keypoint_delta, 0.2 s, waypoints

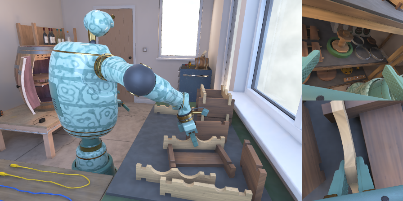R 200 427 736, 37 93 0, -1 0 -100, 15. L -210 497 1321, 70 36 -62, -60 -20 -78, 110. Base. Camera 487, 0 30 95, 100 -1 0

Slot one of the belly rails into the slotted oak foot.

R501501499499500523498501481 L500500500 B500500500
